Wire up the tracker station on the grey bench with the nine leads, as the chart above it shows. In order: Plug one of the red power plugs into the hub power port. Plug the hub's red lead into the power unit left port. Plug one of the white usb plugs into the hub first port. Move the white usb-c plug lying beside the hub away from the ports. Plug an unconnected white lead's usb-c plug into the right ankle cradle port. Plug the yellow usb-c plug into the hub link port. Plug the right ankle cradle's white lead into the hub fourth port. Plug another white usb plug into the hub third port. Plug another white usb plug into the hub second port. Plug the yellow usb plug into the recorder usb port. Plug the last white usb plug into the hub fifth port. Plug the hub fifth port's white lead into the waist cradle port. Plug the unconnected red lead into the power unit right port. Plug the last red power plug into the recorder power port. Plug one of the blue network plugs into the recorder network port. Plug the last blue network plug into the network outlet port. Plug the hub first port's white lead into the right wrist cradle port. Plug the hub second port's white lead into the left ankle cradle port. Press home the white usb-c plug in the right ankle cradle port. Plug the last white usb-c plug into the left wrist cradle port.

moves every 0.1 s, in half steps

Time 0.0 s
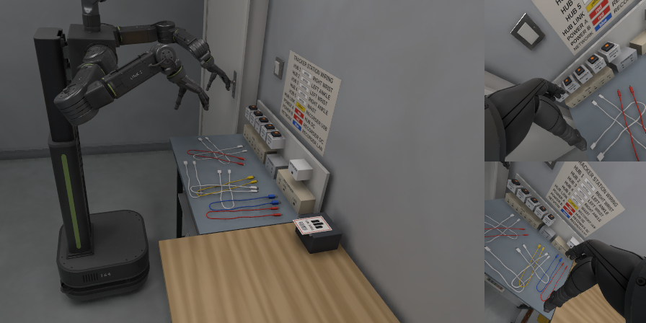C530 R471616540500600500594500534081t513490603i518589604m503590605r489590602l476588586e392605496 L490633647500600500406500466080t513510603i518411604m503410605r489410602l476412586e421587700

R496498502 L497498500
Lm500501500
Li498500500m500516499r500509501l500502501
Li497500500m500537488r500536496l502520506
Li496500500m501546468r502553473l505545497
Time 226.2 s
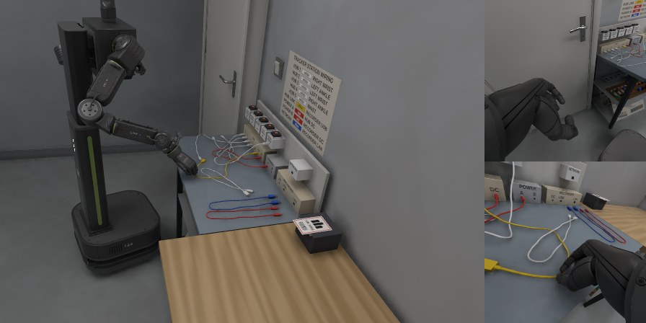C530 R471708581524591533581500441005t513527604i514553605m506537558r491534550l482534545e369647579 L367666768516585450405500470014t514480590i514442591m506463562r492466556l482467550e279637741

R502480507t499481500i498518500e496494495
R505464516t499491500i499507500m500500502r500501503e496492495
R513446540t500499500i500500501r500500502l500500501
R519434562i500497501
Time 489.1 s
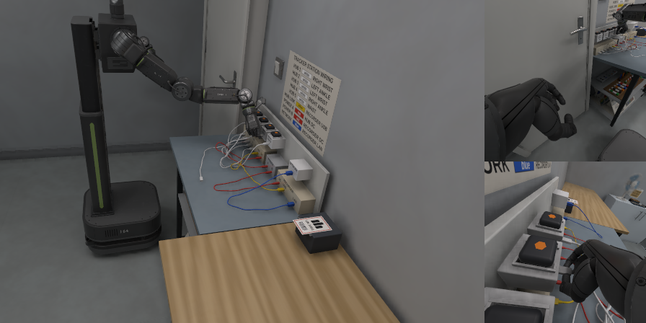C530 R543681627541591506502506400000t509530589i515548591m506538553r491536547l482535543e449639651 L392665794503585447400500495010t514477590i514444591m505464562r491466556l482467550e298635791

R495500496490482490500
R491500496490478490500
R491500496493480492500
Rt507525481i506476479
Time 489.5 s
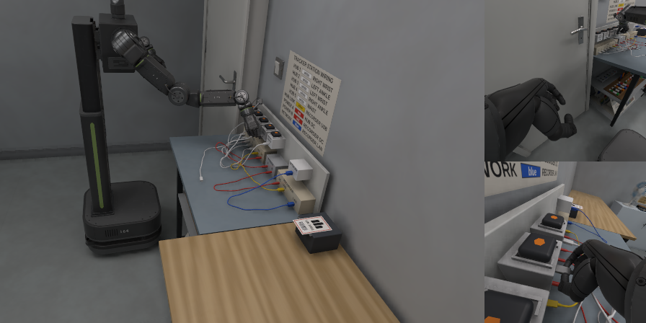C530 R543681626544589506511502401001t512530590i516548591m506538553r491536547l482535543e445646650 L392666794503585447400500495010t514477590i514444591m505464562r491466556l482467550e298635791

hold
hold
hold
hold
Rt503514491i503486491
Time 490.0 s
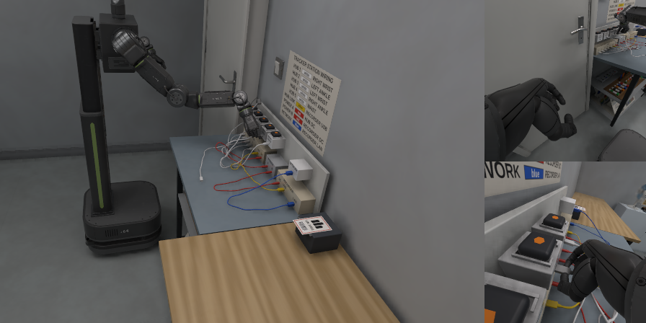C530 R543681626545589507514501401001t512530590i516548591m506538553r491536547l482535543e443647650 L392666794503585447400500495010t514477590i514444591m505464562r491466556l482467550e298635791

R498498499t499500500i500499500
Rt500499500i500501500
Rt500499500i500501500
Rt501499499i500502499
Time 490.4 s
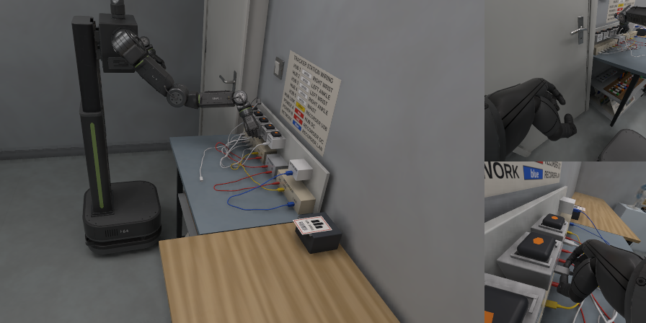C530 R543681626545589507514501401004t512527590i515549592m506538553r491536547l482535543e443647650 L392666794503585447400500495010t514477590i514444591m505464562r491466556l482467550e298635791

R498498499t501498499i500502499
R498494499t501494500i499507500m500499504r500499503l500500502
R496488499498498499500i499506500m500500505l500499503
R495476496500496497500t501497501i499504500m500500505r500499505l501497503e493506490
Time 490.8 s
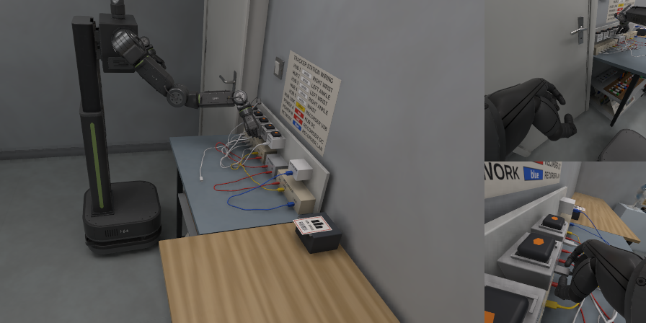C530 R543680626545589507514501401012t513522590i515556591m506537556r491535549l482535545e443647650 L392666794503585447400500495010t514477590i514444591m505464562r491466556l482467550e298635791

R493468492500494497500m499500505l501499504
R498462476501492496500t501501500m499499504l500500503
R502462457500490493500m500499503r500500502l500500502
R512472434502488491500m500500502
